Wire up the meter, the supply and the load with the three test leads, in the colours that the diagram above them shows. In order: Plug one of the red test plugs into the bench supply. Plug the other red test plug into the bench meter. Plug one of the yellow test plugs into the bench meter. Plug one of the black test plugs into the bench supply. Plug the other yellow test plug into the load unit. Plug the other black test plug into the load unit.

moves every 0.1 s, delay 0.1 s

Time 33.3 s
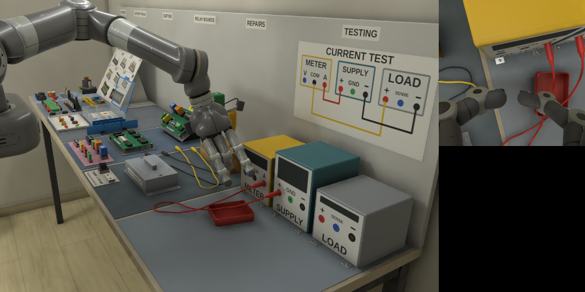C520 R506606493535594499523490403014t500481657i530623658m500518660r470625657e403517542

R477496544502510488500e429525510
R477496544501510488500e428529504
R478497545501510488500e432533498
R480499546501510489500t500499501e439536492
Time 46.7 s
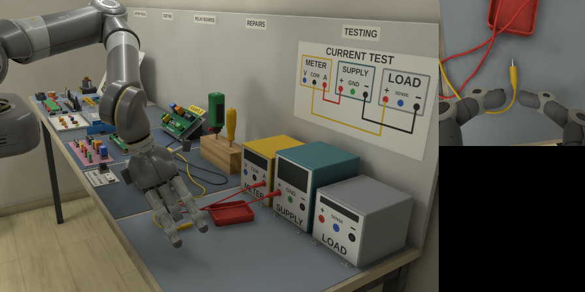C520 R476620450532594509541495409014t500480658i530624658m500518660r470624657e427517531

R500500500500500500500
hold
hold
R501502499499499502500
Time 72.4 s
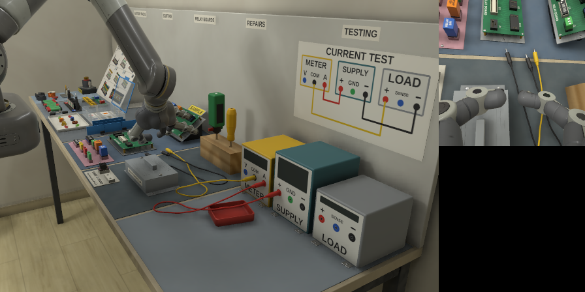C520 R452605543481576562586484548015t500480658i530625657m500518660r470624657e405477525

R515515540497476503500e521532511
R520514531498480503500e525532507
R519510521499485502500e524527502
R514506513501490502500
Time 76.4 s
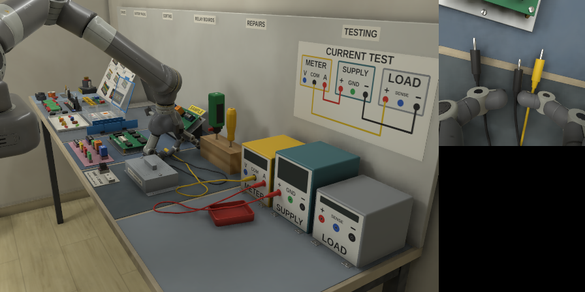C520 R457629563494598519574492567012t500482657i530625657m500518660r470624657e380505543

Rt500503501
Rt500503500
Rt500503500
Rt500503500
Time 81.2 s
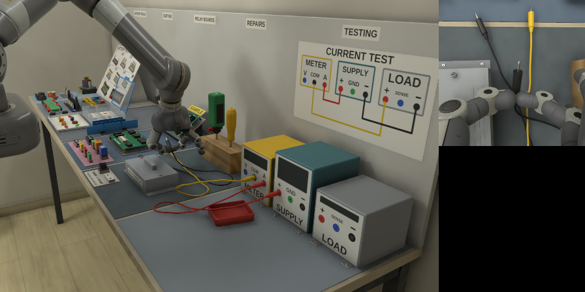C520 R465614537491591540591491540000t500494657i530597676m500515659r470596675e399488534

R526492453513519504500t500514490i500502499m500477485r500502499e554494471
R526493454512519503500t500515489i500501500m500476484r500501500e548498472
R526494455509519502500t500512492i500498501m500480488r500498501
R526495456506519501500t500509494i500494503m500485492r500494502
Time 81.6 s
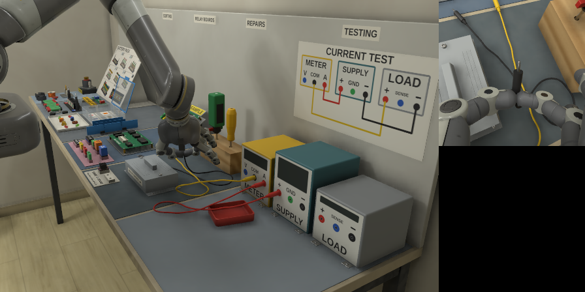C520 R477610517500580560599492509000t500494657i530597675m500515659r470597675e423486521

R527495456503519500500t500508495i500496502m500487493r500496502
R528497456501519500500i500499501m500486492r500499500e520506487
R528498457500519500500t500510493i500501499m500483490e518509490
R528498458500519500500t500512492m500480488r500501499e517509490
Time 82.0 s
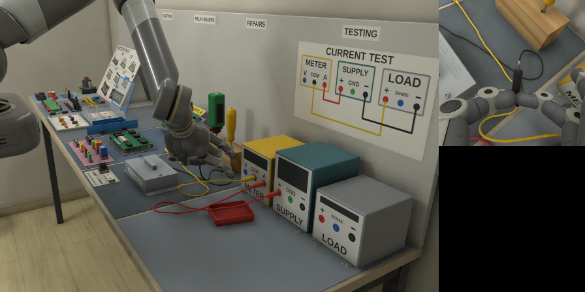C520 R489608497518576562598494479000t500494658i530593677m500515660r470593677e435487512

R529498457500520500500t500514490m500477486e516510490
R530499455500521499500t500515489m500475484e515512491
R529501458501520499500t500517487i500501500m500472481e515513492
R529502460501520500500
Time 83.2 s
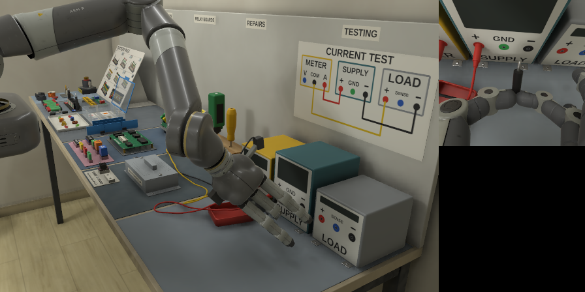C520 R531615444560574530549496413000t500494658i530595676m500515660r470594676e456509499

R510511496
R504506500t500516489i500499500m500474483
Rt500513491i500496501m500479487r500497502
R500500501t500510494i500494502m500484491r500494502
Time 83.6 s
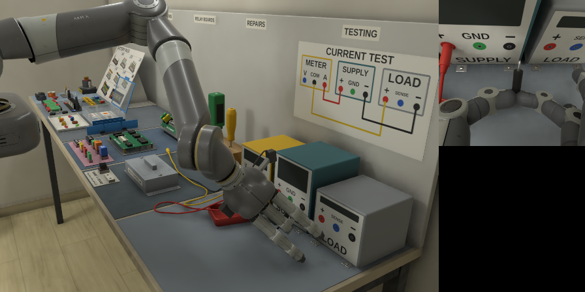C520 R536620441562574526544495410000t500494658i530594676m500515660r470594676e458514497

Rt500508495i500498501m500486493r500496501
Ri500501500r500501500
R500500501499500502500i500503499r500504499
R499500502498501505500
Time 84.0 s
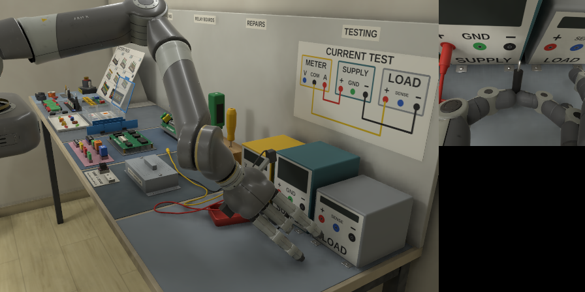C520 R536620441562574526544495410000t500494658i530591678m500515660r470591678e458514498

R499499503496501509500
R499499503494501512500
R499499503493502514500t500510493i500502499m500483490r500501499
R499500504493502515500t500512491m500481488
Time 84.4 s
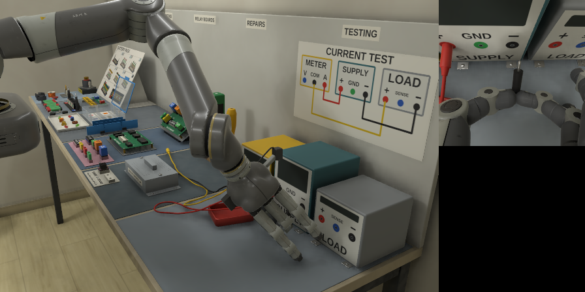C520 R536620442552583521543495410000t500494658i530593677m500515660r470593677e456512500

R499500504492501515500t500514490m500478486e494506511
R500499504492501515500t500515489m500475484
R502498505493502514500t500517487m500473481
R504496504494502514500m500472480
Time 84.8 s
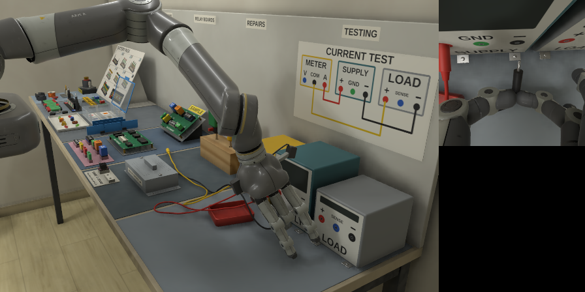C520 R535620443532594510542495409000t500494658i530594676m500515660r470594676e454514504

R505496505495501512500t500518487
R506496504496501509500
R506498504497501505500
R506498503
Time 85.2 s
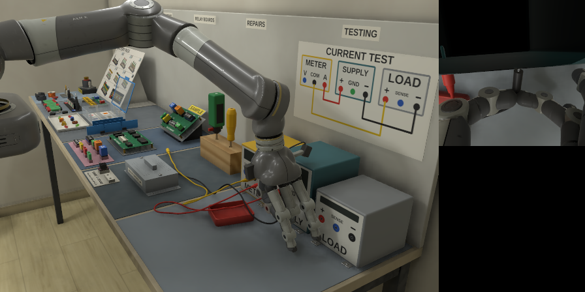C520 R537619445515599501540495409000t500495658i530594676m500515660r470594676e455517504

R504499503t500515489i500499501m500475484r500499501
R503499502t500512492i500495502m500480489r500495502
Rt500508494m500485492
Rt500509493i500499501m500484491r500499500
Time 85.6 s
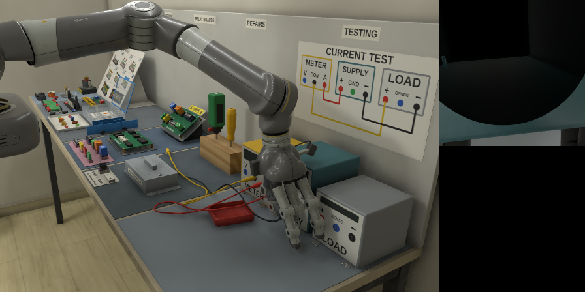C520 R538618446513599500540495409000t500494658i530593677m500515660r470593677e455518503

Rt500511492i500502499m500481489r500502499
Rt500513491i500503499m500479487r500503499
Rt500516488m500475483r500503499
R501498500t500517487i500502499m500472481
R501496500t500518486m500471480
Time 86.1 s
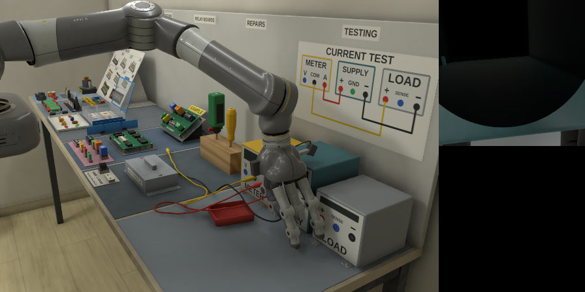C520 R538618446513599500540495409000t500494658i530593677m500515660r470593677e455518503

R502493499
R502491498
R503490498
R504491499
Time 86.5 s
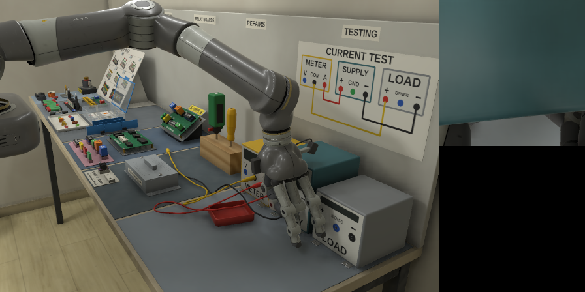C520 R539617445513599500540495409000t500494659i530594676m500515661r470594677e455517503

R506493501
R507496503
R509497505
R511497507
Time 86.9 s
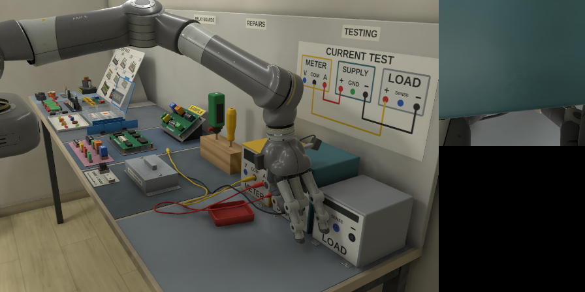C520 R540615445512599500540495409000t500494660i530594676m500515661r470594677e456517502

R510498506
R511497507
hold
hold
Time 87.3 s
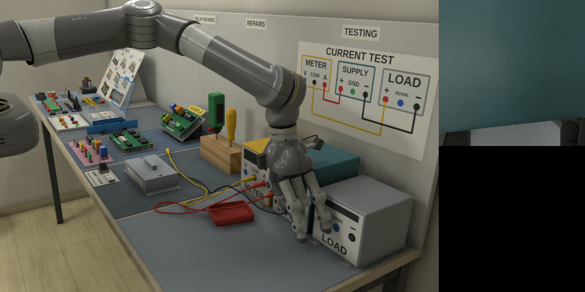C520 R541615446512599499540495408000t500493660i530594676m500514660r470594677e457517501

R509497507
R507497506
R504498504501499499500
R502498502e499499501
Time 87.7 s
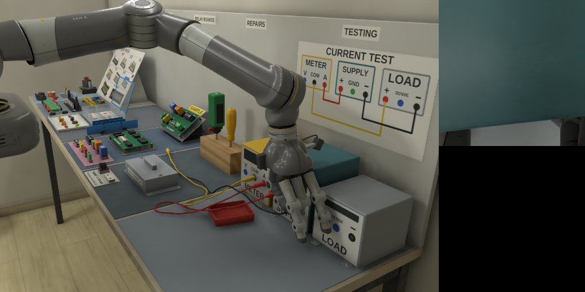C520 R541615446512599499540495408000t500493660i530594676m500515660r470594677e456517501

R500498501e499501502
R499498501t500519485i500501500m500471480r500501500
Rt500512488i500508496m500477485r500509496
Rt500499495i500517491m500491494r500520489
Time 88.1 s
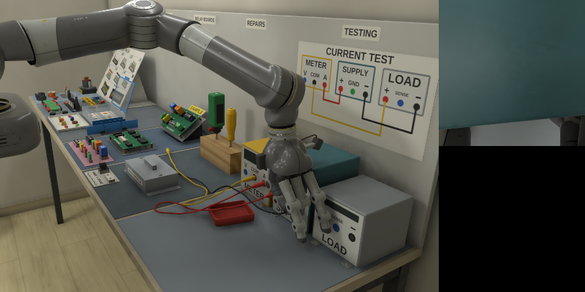C520 R541615446512599500540495409000t500493660i530595676m500515661r470595676e456517502

Rt500489499i500522487m500501499r500522486
Rt500488499i500519487m500503500r500520486
Rt500489499i500514489r500513490
Rt500495499r500507494
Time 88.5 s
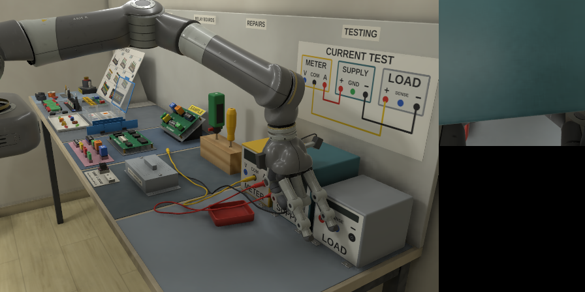C520 R541614446513599500541495409009t500484658i530619662m500516660r470620661e456517502

Rt500499500
R500500498
R501500496
R501499495
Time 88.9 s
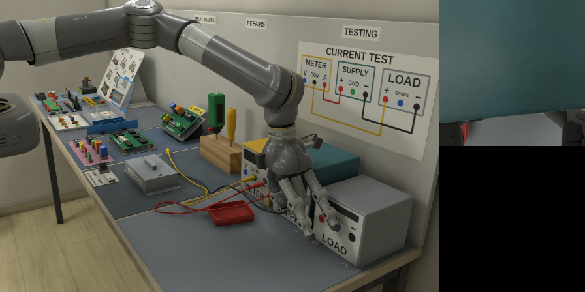C520 R541614445513599500540495409013t500481658i530624657m500517660r470624657e456517502

R498495497500499499500
R494489500501498499500t500499500m500501500
R486481504502495497500
R479475508503492494500
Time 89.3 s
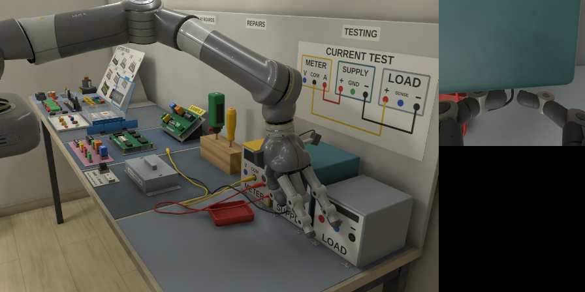C520 R539611445515599502543495410013t500481658i530624657m500517660r470624657e456514502

R471473514505488492500e476459514
R464474520506484490500e472454511
R461480525508482489500e472451504
R460485529509481490500e475453495
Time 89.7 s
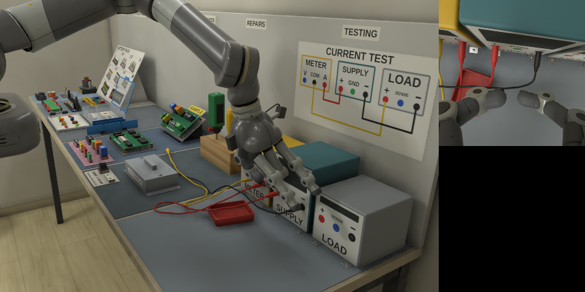C520 R526599452528595514560494420014t500480658i530624657m500518660r470624657e445496507

R462488530510481491500e480458488
R462492532511481491500t500497500m500503500e485464484
R462494533512481492500e489470481
R463496535512481494500t500497500
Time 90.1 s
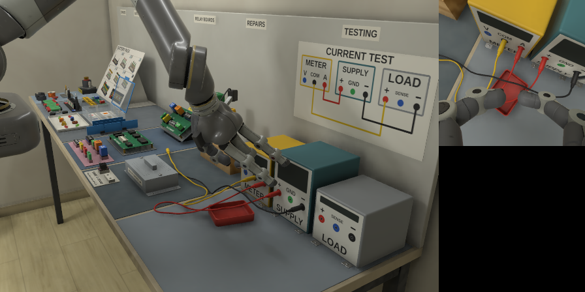C520 R509594467535586537580494440017t500479658i530624657m500519660r470624657e435477504

R464498536510481496500
R465499536508481497500
R465500537505481499500
R466501537503482501500e490492502
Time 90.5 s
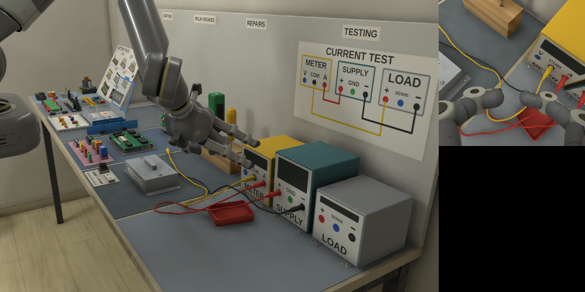C520 R492593483527578556593494464020t500477658i530624657m500520660r470624657e431468497

R467502538501482501500e488495508
R468504540500481501500e486496509
R468505540500481501500e486497509
R469505540500482501500e486499511
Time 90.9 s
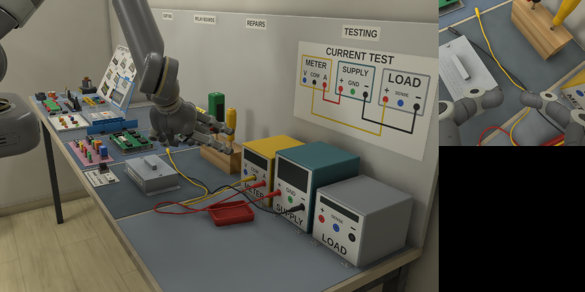C520 R477595501510578562599494492020t500477658i530624657m500520660r470624657e425464499

R470506541500482501500e486500513
R471507542500482500500e488503513
R473508543501482500500e489505514
R476509544501482501500e490508516
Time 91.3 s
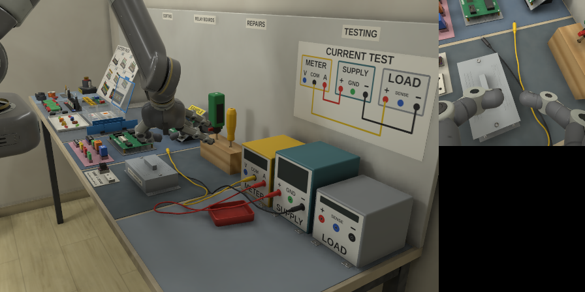C520 R463597520492578562598494520020t500477658i530624657m500520660r470624657e418464505

R478511545500482501500e491511518
R481512546500482500500e491512519
R486513547498483499500e490515521
R491514548497485498500e488518523
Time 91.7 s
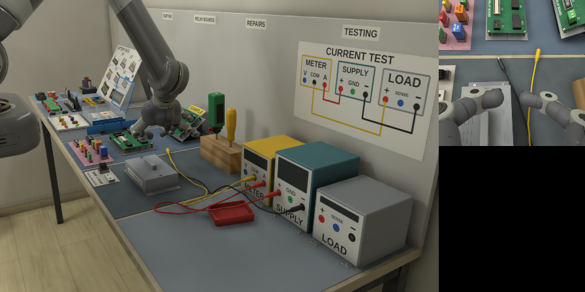C520 R453603540474578557589495546020t500477658i530624657m500520660r470624657e414469513

R500515548497488497500
R507516545497492497500
R514515538498496498500
R517513530
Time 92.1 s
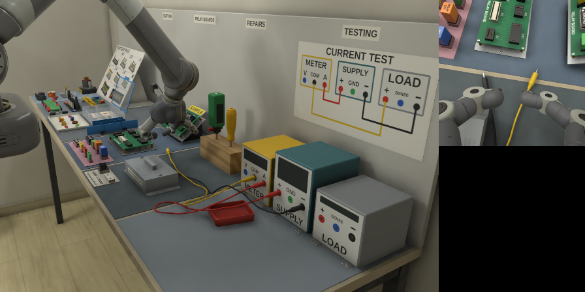C520 R454610561468582548579496561020t500477658i530624657m500520660r470624657e410478523

R516508519
R512504510
R506501504
hold
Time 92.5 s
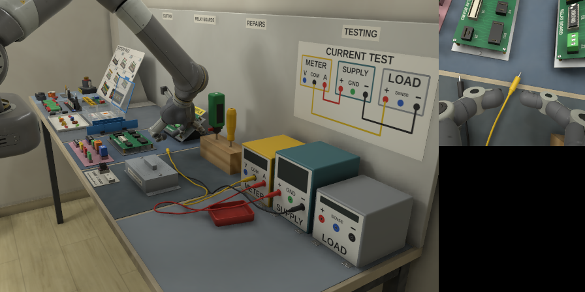C520 R460613569468582547579495561020t500477658i530624657m500520660r470624657e413486527

hold
R500500499
hold
hold
R500502500498500499500m500501500e494503505
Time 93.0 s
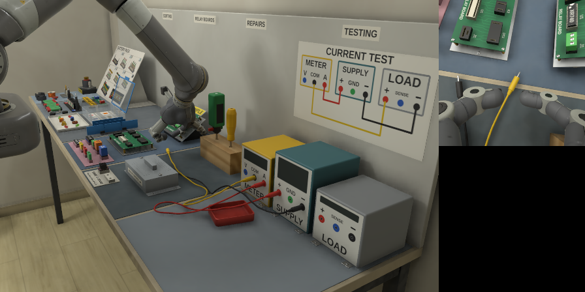C520 R460613569468582548579495561020t500477658i530624657m500520660r470624657e413486527

R500504500496500497500
R499508502493500494500
R499512501490500492500
R499514501488500491500
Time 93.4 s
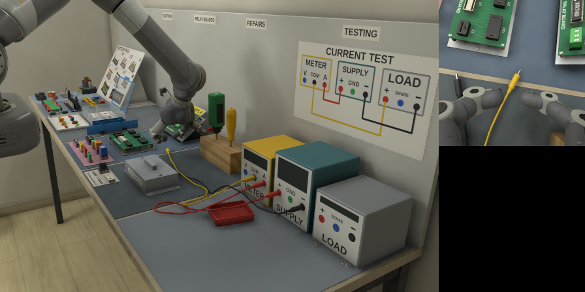C520 R460615569472586543579495561021t500477658i530624657m500521660r470624657e409487530

R499515502488500490500
R499514502488500490500
R498514501489500491500
R498513502492500493500e477516512
